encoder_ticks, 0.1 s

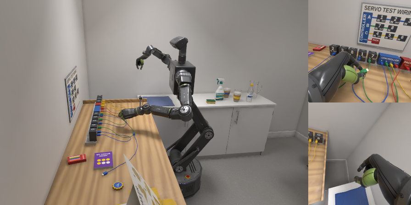R joints 108 85 -74 130 76 -101 70, 371 -375 330, 4 4 -100, 86 -51 2, 7, tips 15 31 125, 15 63 125, 7 44 74, -10 40 66, -21 39 59. L joints 4 58 -25 114 -5 -31 114, 520 278 93, 58 -53 -62, -79 -54 -28, 2, tips 18 -34 125, 16 -57 126, 6 -45 62, -10 -43 56, -22 -42 51. Torso joints 439. Base. Camera 396 1826 781, -8 -93 -35, -100 7 3
3273,3019,1205,3530,2916,899,2847,7,15,31,125,15,63,125,7,44,74,-10,40,66,-21,39,59,2089,2704,1762,3347,1988,1690,3342,2,18,-34,125,16,-57,126,6,-45,62,-10,-43,56,-22,-42,51,439,0,0,2048

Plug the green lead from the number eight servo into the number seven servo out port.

3272,3019,1205,3530,2916,899,2846,7,15,31,125,15,63,125,6,43,73,-10,40,66,-21,39,59,2135,2584,1756,3311,1921,1568,3335,0,18,-49,120,19,-40,120,6,-45,63,-10,-43,56,-21,-41,52,439,0,0,2048
